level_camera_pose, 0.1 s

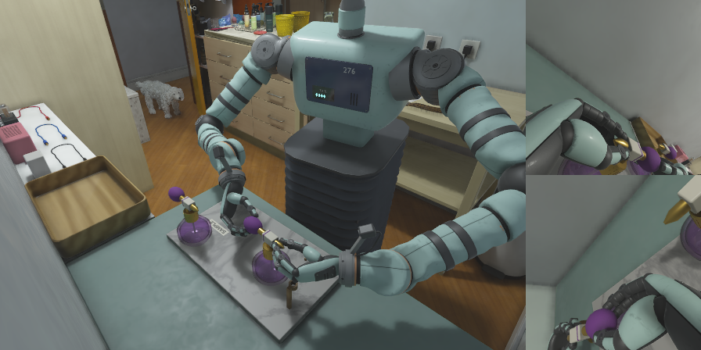R -50 468 504, 66 -1 -75, -53 70 -47, 23, tips 12 20 104, 20 55 105, 5 56 105. L 15 468 435, -66 -6 75, 74 -21 64, 4, tips 13 -31 105, 21 -49 106, 5 -46 105. Base. Camera 591, -2 57 82, 100 4 0
R488617376566499425447570453023t500500500i500500500m500500500 L504617359434494575574479564004t500500500i500500500m500500500 B500500500

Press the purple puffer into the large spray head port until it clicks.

R489617375566499425447570453008t504529489i498486495m500485494 L503617359434494575574479564000t502489497i498509497m500502499
